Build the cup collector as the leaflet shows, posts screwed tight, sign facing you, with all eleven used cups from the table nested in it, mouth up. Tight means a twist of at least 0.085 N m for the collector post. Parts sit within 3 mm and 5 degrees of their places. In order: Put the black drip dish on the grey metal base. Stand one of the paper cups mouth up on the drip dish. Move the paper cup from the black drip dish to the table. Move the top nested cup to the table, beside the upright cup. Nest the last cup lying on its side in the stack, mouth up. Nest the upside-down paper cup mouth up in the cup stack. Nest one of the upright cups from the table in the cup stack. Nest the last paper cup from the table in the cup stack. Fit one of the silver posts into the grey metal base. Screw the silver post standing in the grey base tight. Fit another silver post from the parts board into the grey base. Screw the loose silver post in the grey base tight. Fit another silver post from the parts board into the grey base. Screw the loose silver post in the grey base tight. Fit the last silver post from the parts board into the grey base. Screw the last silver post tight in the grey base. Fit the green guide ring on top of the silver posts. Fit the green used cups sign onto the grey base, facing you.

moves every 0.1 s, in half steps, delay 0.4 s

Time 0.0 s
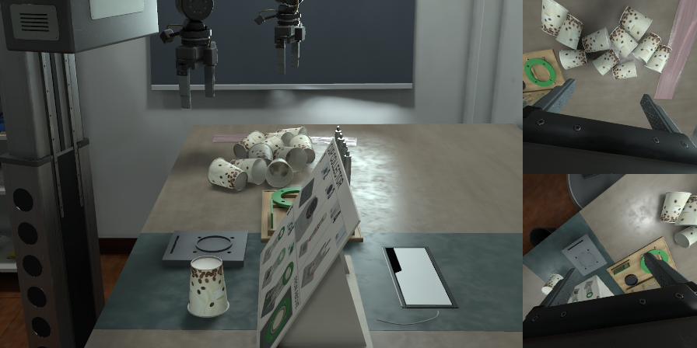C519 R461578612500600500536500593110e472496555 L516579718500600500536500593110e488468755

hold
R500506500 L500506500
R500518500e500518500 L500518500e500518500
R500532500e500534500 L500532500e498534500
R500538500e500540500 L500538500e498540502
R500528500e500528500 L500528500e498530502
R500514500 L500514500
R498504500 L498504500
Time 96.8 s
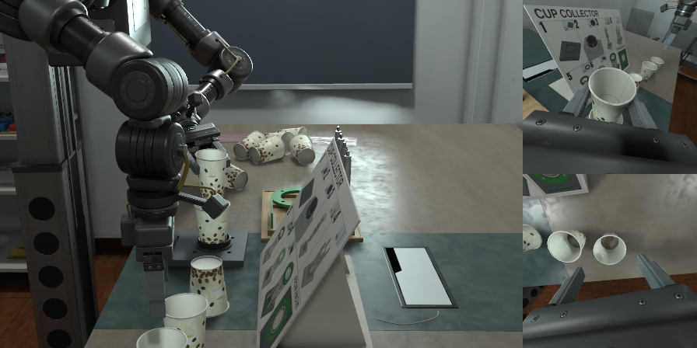C519 R460611451499600500510500401090e415509476 L471603571546530416412506454060e474572682

L500516502498502500500e485518511
L500528502e476526516
L502540502e475526511
L500548500500502502500
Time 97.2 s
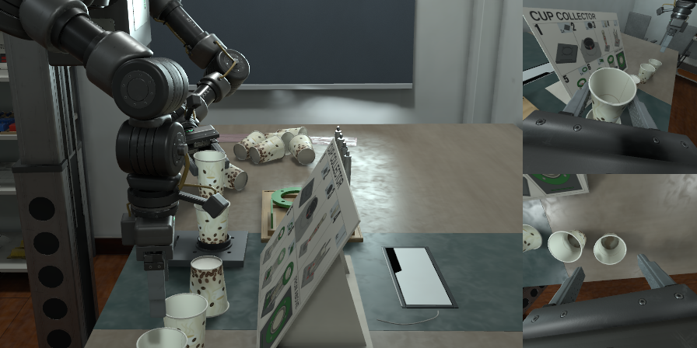C519 R460611451499600500510500401090e416509476 L470603569546528416411506454060e473573682

L500552500
L500548500
L500538502
L500524502
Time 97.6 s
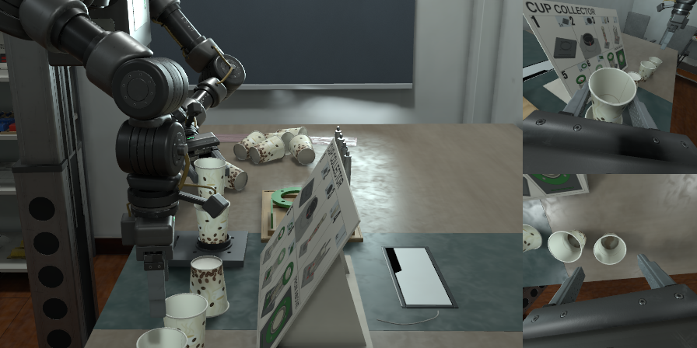C519 R460611451499600500510500401090e416509476 L470608570545527415411506455060e469578684

L500514502500500500528
hold
hold
hold
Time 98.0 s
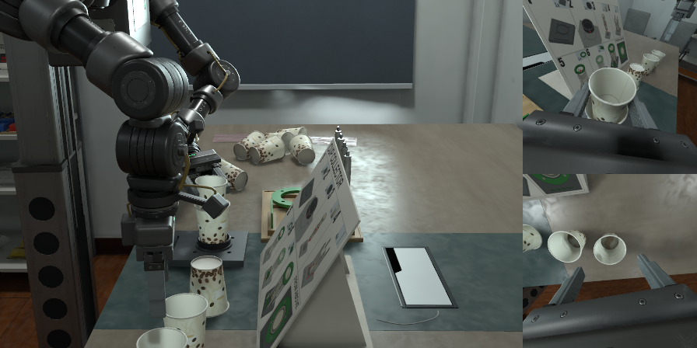C519 R460611451499600500510500401090e415509476 L471618569544528415411505455060e465581684

hold
hold
hold
hold
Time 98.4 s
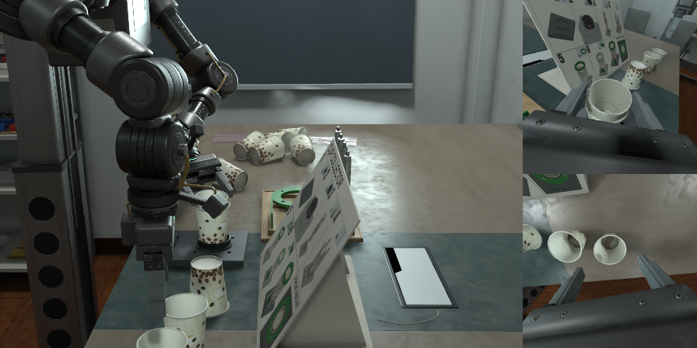C519 R460611451499600500510500401090e415509476 L470620570544528415411505455086e465581684

L497492505
L495482513
L497474526504500503500
L499474536509498506500
L507480544518498510500
L515490548525496515497
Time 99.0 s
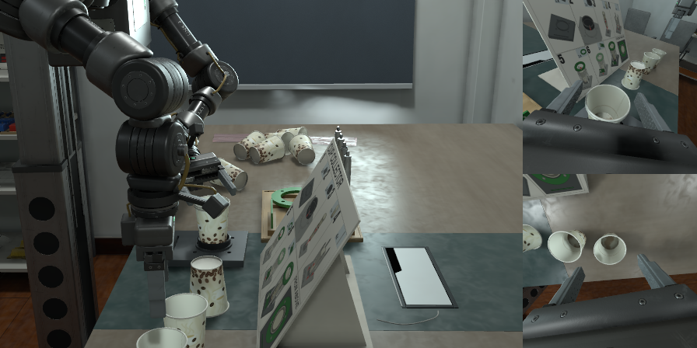C519 R460611451499600500510500401090e416509476 L470619570544528415411505455088e465581684

L523498550529494518496
L524504552531494519500
L525508556533494519500
L525506558533492519497
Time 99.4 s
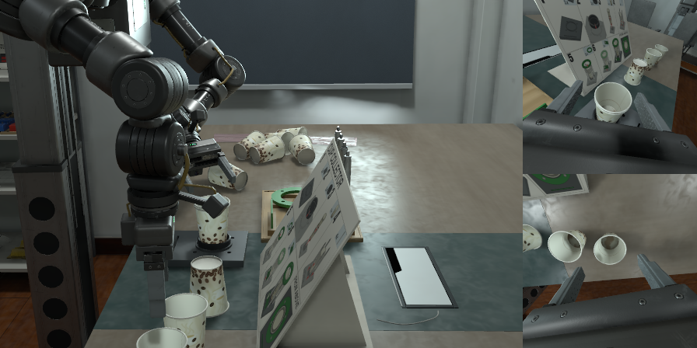C519 R460611451499600500510500401090e416509476 L471614579543540419411504454084e472577692

L521506557529492518500
L515506556525492517500e479522524
L513508556523494517500e472526507
L511508557523494517500e480518488
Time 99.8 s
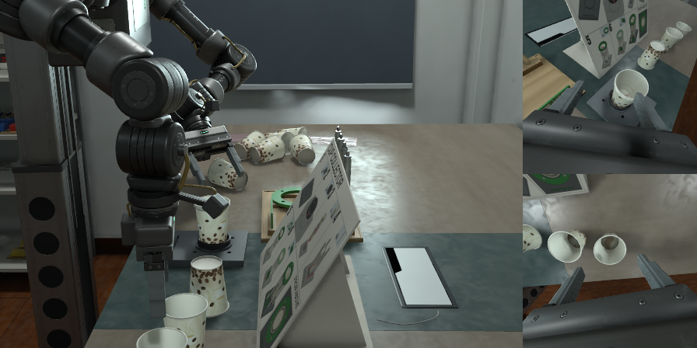C519 R460611451499600500510500401090e416509476 L475615588541559431413503451081e477572698

L508510561525492517500e502498468
L504510570527490518500e529470459
L504510582529490520500e562430466
L501512596530488522500e589392483
